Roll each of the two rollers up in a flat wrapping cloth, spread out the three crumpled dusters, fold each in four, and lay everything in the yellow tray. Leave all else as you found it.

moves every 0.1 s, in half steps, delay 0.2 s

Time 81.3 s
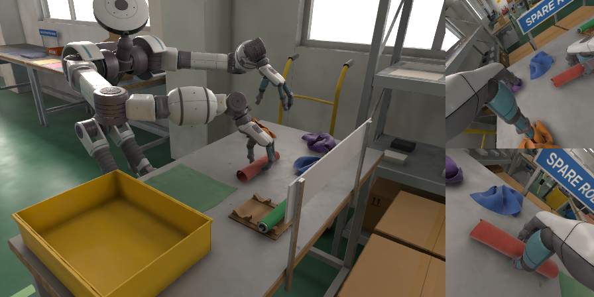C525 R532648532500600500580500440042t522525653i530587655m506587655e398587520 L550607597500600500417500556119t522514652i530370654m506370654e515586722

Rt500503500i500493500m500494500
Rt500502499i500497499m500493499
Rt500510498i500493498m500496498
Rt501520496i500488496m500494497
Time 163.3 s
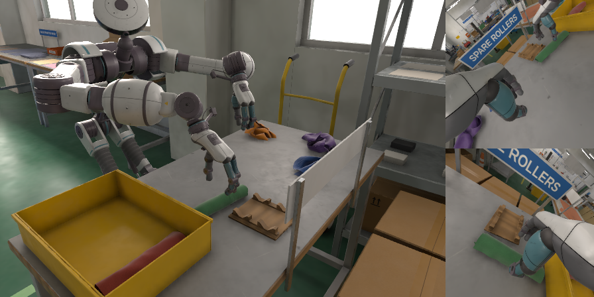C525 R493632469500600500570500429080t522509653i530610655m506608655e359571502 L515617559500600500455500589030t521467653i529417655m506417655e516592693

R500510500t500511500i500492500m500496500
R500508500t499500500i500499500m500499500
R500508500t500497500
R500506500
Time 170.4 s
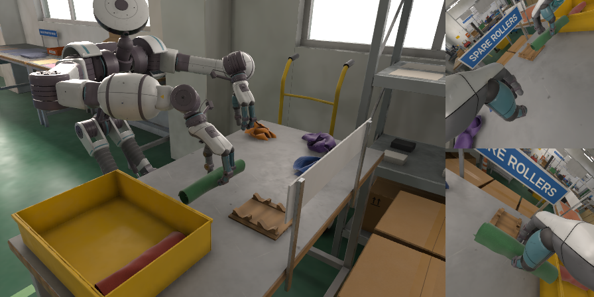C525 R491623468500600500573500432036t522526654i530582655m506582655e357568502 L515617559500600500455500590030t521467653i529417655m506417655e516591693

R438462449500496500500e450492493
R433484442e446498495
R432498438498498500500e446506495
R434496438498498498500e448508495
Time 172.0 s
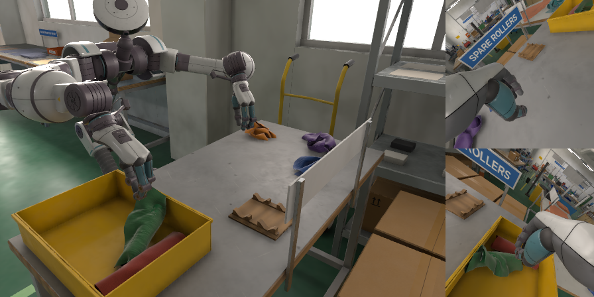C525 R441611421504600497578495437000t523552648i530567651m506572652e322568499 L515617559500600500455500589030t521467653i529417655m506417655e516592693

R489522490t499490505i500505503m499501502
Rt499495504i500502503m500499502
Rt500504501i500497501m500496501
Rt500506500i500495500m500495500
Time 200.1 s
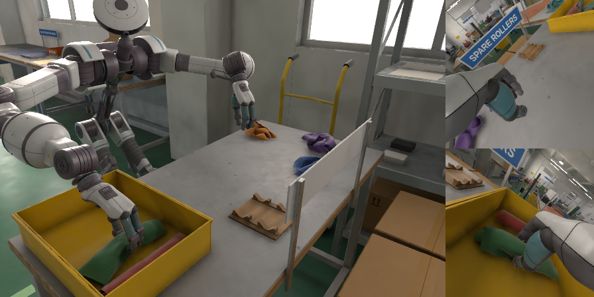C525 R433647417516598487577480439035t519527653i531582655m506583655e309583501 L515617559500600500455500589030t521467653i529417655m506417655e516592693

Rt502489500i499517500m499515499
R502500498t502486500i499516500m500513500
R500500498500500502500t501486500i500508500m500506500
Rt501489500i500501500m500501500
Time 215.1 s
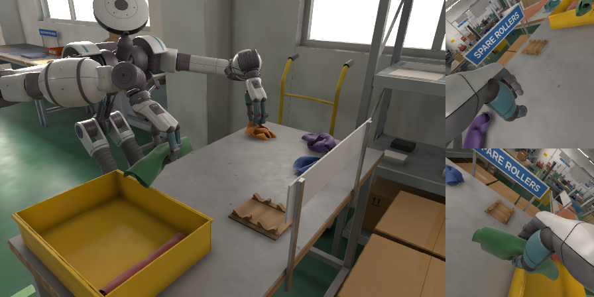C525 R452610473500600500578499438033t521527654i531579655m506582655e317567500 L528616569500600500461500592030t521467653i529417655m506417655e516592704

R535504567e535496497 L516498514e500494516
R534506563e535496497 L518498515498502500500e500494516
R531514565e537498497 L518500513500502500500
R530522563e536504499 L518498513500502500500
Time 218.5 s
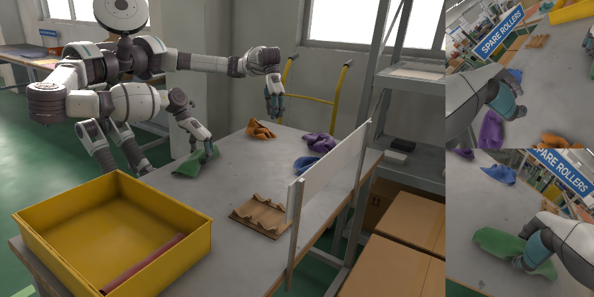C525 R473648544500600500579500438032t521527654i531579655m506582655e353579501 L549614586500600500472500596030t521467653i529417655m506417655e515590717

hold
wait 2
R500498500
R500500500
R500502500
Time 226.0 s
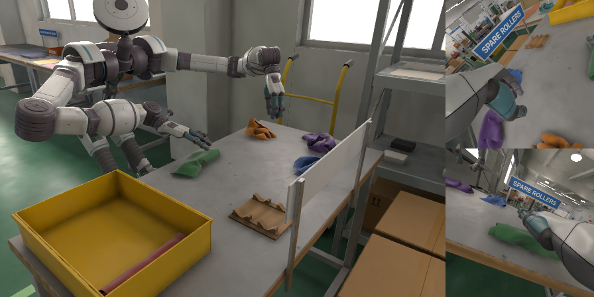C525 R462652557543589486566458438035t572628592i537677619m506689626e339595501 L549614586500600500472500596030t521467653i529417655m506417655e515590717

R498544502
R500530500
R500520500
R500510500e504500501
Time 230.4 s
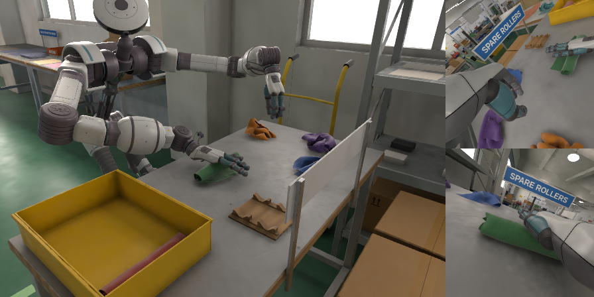C525 R500664528548587486563455437034t571628592i537677619m506689626e355598504 L549614586500600500472500596030t521467653i529417655m506417655e515590717

R502508500
R502504500t501500500e506496501
R500500500
R500494502t500500501
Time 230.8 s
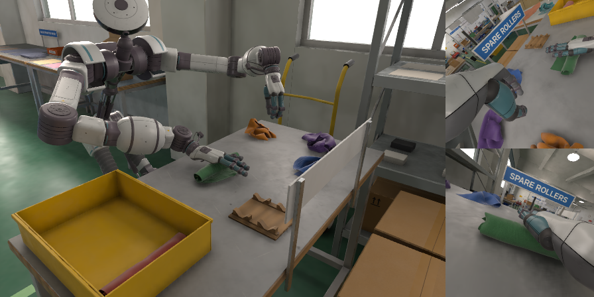C525 R500663528548586486563455437034t572628591i537677619m506689626e355598504 L549614586500600500472500596030t521467653i529417655m506417655e515590717

R500490500t500499501
R500486500t501499501
R500488500t499501500
Rt499501500
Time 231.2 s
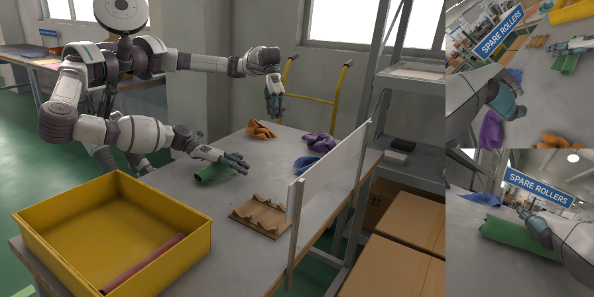C525 R500662528548586485563454438036t575627592i537677619m506689626e356597504 L549614586500600500472500596030t521467653i529417655m506417655e515590717

R500498500
hold
Rt499500500
Rt498501500
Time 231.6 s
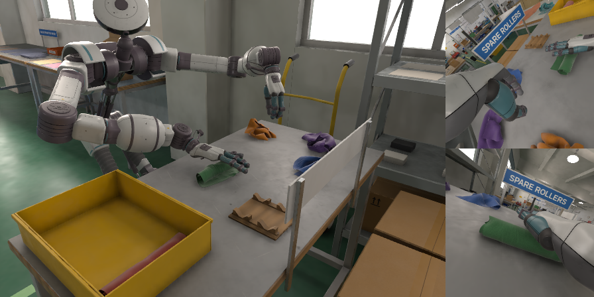C525 R500661528548586485563454438036t574627592i537677619m506689626e355596503 L549614586500600500472500596030t521467653i529417655m506417655e515590717

R500498500
R500488502
R497478506t501500500
R484478516500502500500e494488497
R468484528500504500500t499500500e490490497
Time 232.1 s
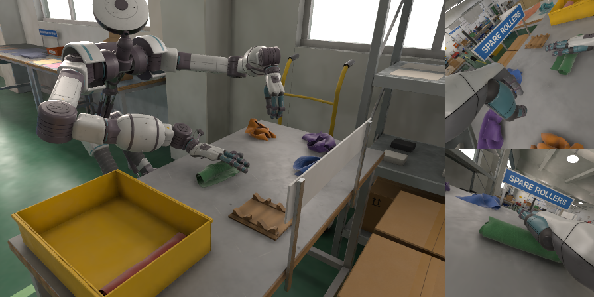C525 R500660528548586485563454438035t573628592i537677619m506689626e355596503 L549614586500600500472500596030t521467653i529417655m506417655e515590717

R459492537500506500500t496502500e488500498
R454496542500506500500e486504498
R454498544500506500500t494502500e486506498
R454500544500504502500t497501500e490508501
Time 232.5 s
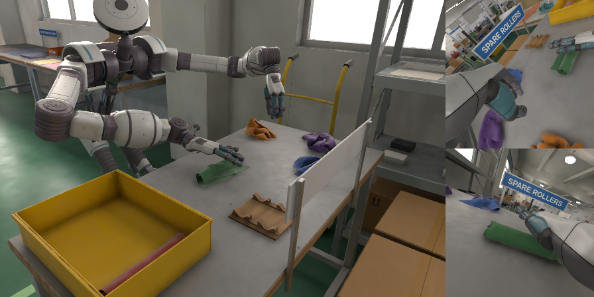C525 R494656533548586484562454436036t575627592i537677619m506689626e353594503 L549614586500600500472500596030t521467653i529417655m506417655e515590717

R460502539500504502500t501500500e494508501
R465508532e494510501
R479514519e498510502
R489516509t501499500
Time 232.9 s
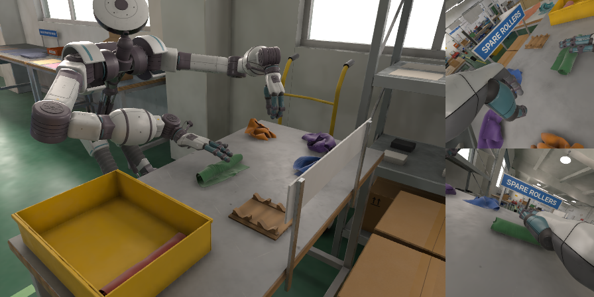C525 R484656541548586482559453434034t571629592i537677619m506689626e350596502 L549614586500600500472500596030t521467653i529417655m506417655e515590717

R497510504500502500500t501500500
Rt499500500
Rt499500500
R500500500
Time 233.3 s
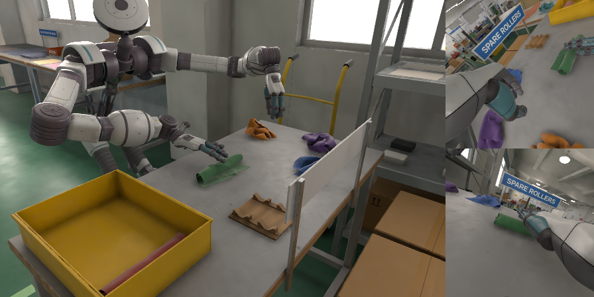C525 R481658544548586482559453434035t573628592i537677619m506689626e350598503 L549614586500600500472500596030t521467653i529417655m506417655e515590717

R500502498
R505510491500494500500
R508520483500490500500
R508528483502490500500
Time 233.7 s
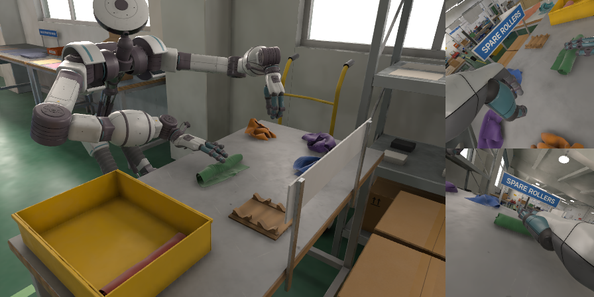C525 R481659544547586481558453433035t572628592i537677619m506689626e350598503 L549614586500600500472500596030t521467653i529417655m506417655e515590717

R506530489502492500500
R503520494e496500499
hold
hold
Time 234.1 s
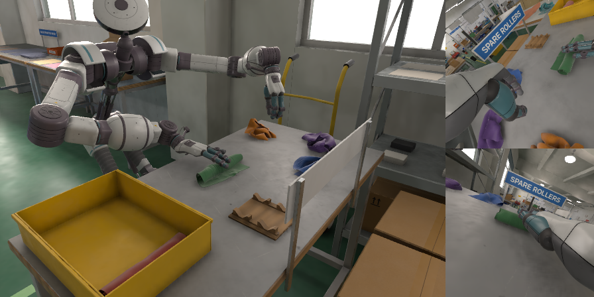C525 R483663541548586485562454437035t572628592i537677619m506689626e347599503 L549614586500600500472500596030t521467653i529417655m506417655e515590717

R500502500500500500500
Rm500499502
R505502495
R511502491
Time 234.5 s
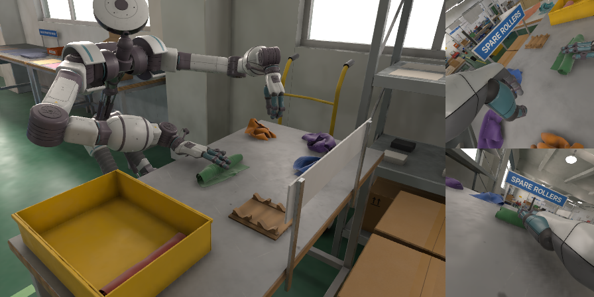C525 R483664541548586485563454438036t572628592i537677619m506690625e347599502 L549614586500600500472500596030t521467653i529417655m506417655e515590717

R516504488m500497503
R520504485m500497503
R523504481m500497503
R525502479e514492500
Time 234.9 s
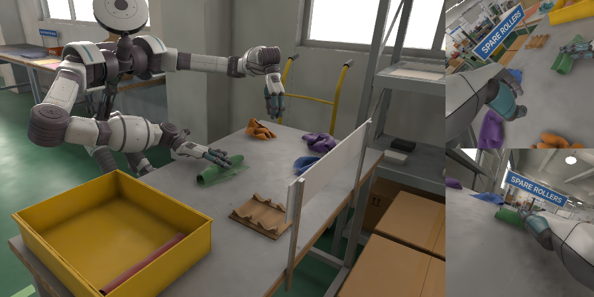C525 R485665539549586485563453438036t572628592i537677619m507691625e348599503 L549614586500600500472500596030t521467653i529417655m506417655e515590717

R525502479m499499501
R525502479
R525502479
R525502479
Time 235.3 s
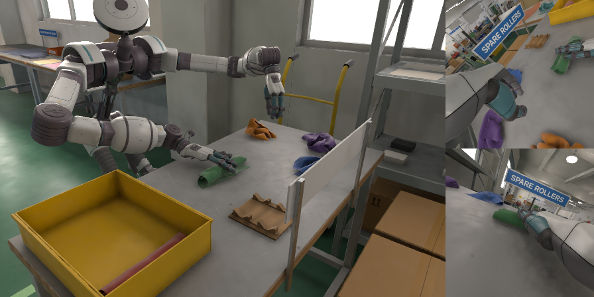C525 R490665535548586485563454438035t572628592i537677619m507688627e351598503 L549614586500600500472500596030t521467653i529417655m506417655e515590717

R525502479
R525502479m500501499e516494502
R525502479e518492502
R525502479e516494502
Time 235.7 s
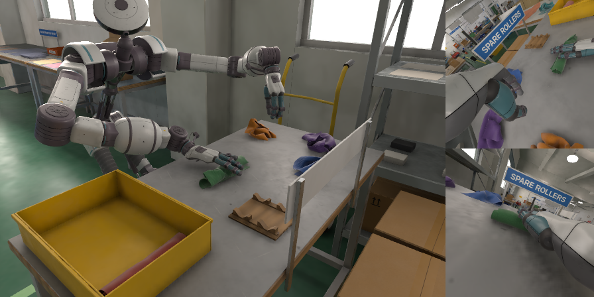C525 R495665531548586485563454438034t572628591i537677619m506688627e353599503 L549614586500600500472500596030t521467653i529417655m506417655e515590717

R525502479
R525502479
R525502477
R525504477t499500502
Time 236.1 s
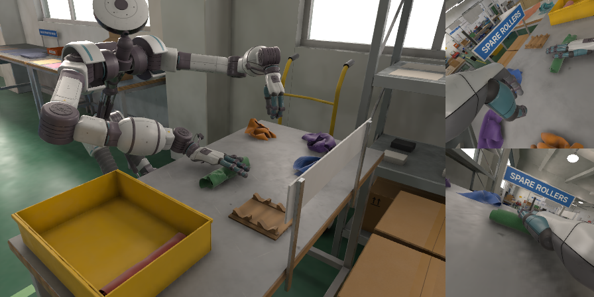C525 R500665528549586485563454438035t573628591i537677619m506689626e357598504 L549614586500600500472500596030t521467653i529417655m506417655e515590717

R527504478e520494503
R525506479e522494503
R523506481t498499502e516494502
R518506484t500499502
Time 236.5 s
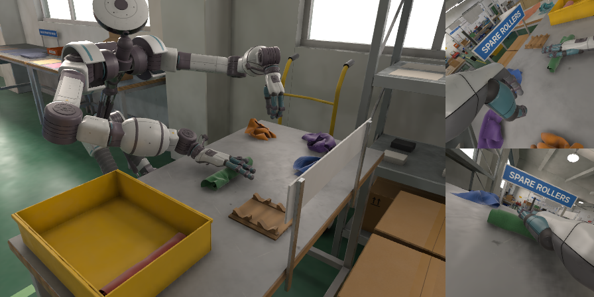C525 R506664523549586486563454438035t574628591i537677619m506689626e360597505 L549614586501600500472500596030t521467653i529417655m506417655e515590717

R514506488t499499502
R511508493
R506508497
hold
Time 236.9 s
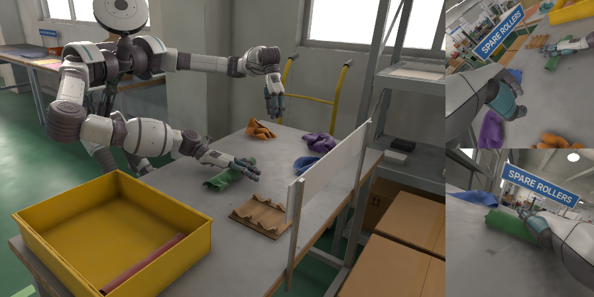C525 R510664520549586486563454437035t573628592i537677619m506689626e362596505 L549614586500600500472500596030t521467653i529417655m506417655e515590717

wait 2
R500504502
R500502502
R500500500t501499501
R500496500
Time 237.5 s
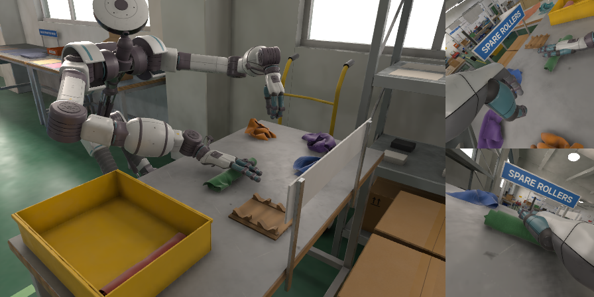C525 R511664519549586486563454437035t571628592i537677619m506689626e363597505 L549614586500600500472500596030t521467653i529417655m506417655e515590717

R500494502t501500500
R500492502
R500490500t500501499
R500488500t500500499
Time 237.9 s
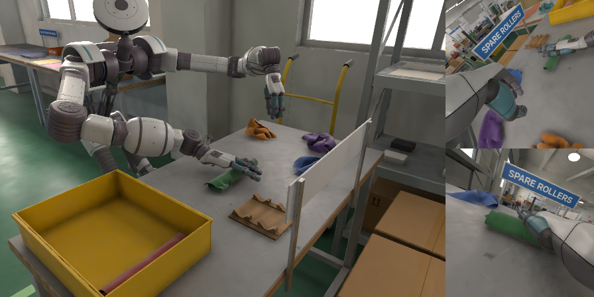C525 R511664519548586485563454437035t573627593i537677619m506689626e363596505 L549614586500600500472500596030t521467653i529417655m506417655e515590717

R500488500t501500499
R502490500t499500500
R502492500
R500494500
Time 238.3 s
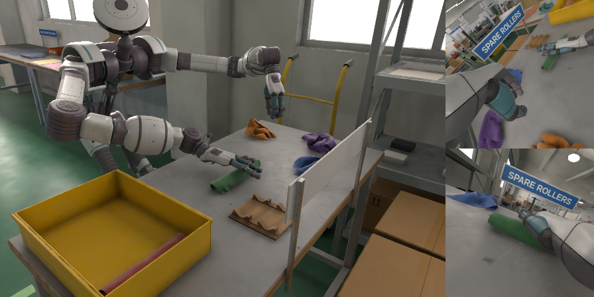C525 R511661519548586485563454438035t573628592i537677619m506689626e362595505 L549614586500600500472500596030t521467653i529417655m506417655e515590717

R500494500
hold
R500498500
hold
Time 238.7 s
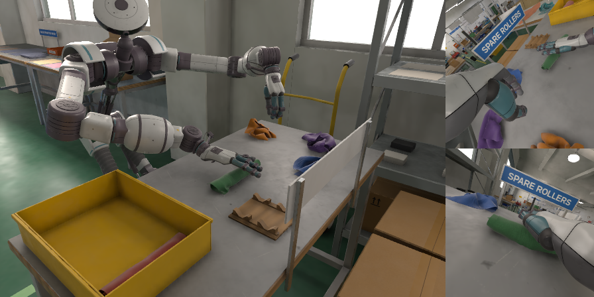C525 R511660519548586485563454438035t572628592i537677619m506689626e362595505 L549614586500600500472500596030t521467653i529417655m506417655e515590717

hold
R500486500e500484498
R500468500e501472496
R500448498503500508500
R501440494506500517500
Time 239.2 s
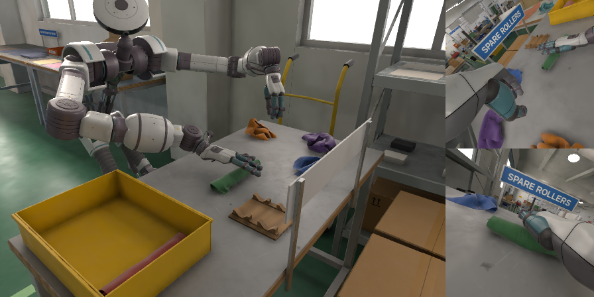C525 R511658519548586485563454438035t572628592i537677619m506689626e362594505 L549614586500600500472500596030t521467653i529417655m506417655e515590717

R505440491507500523500
R506450489508498527500e528424504
R506456489510498532500
R506456487510500532500
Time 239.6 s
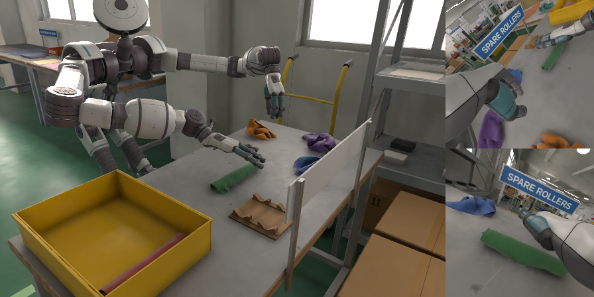C525 R511648518540591488567462436035t572628592i537677619m506689626e364583504 L549614586500600500472500596030t521467653i529417655m506417655e515590717

R504458488510500530500
R506458489510498530500
R504462488508498527500e532454515
R505468493507500523500e532460517
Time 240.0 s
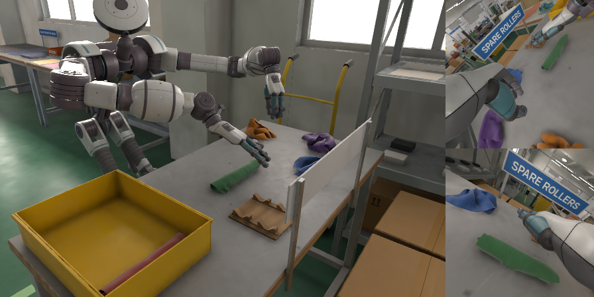C525 R511640516519598494574482435035t572628592i537677619m506689626e370569506 L549614586500600500472500596030t521467653i529417655m506417655e515590717

R503478494506500517500
R504482499503500510500
R498500500501500506500
hold
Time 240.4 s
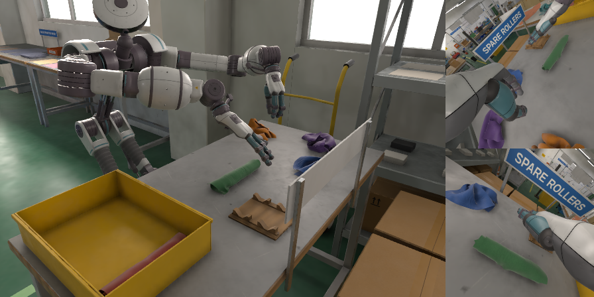C525 R512632514503600499576498435035t572628592i537677619m506689626e376561509 L549613586501600500472500596030t521467653i529417655m506417655e515589717

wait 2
Rt501500500
Rt513491505i499494507m500498503
Rt527461524i496481519m500484514
Rt516426546i494470525m500465522
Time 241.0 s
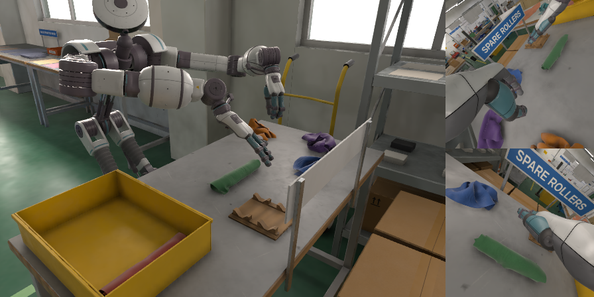C525 R511632514500600500576500435035t572628592i537677619m506689626e377560509 L549614586500600500472500596030t521467653i529417655m506417655e515589717

Rt475399554i494462525m500460521
Rt430398536m500463512
Rt438435515i499484508m500475506
Rt460467498
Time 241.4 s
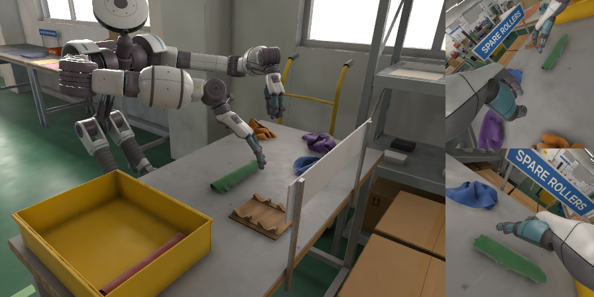C525 R511632514500600500576500435075t591556639i531646646m506655649e377560509 L549614586500600500472500596030t521467653i529417655m506417655e515589717

Rt485487497i500497501
Rt492499499i500498500m500497500
R500508500t496506501i500496501m500494500
R500516500t498510501i500495500m500492500
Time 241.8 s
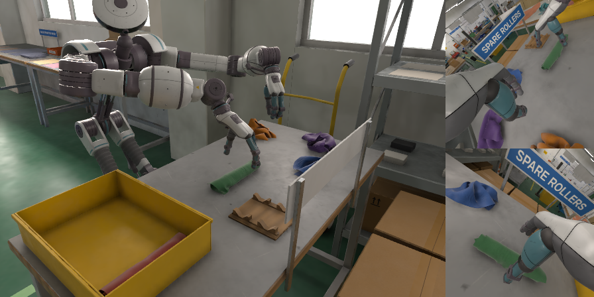C525 R511632514500600500576500435119t525489653i530629654m506631654e377560509 L549614586500600500472500596030t521467653i529417655m506417655e515589717

R500526500t499511500i500495499m500490500
R500530500t500509500i500496498m500490500
R500536500t500503500m500495500
R500538500t500502500m500495500
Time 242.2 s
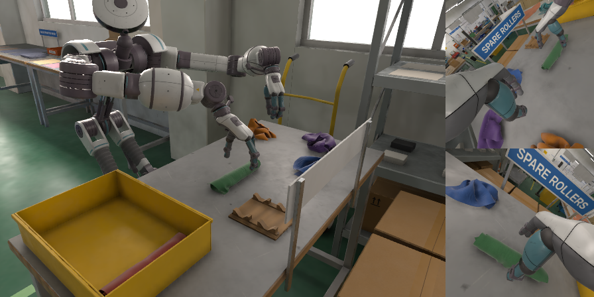C525 R511635514500600500576500435101t522498653i530619657m506622654e378562509 L549614586500600500472500596030t521467653i529417655m506417655e515589717

R500538500i500497500m500496500e504514501
R500538500t500504500i500498500m500499500e502514500
R500534500t500510501i500493501m500498500e502516500
R500530500t500501500i500499500m500499500e502514500
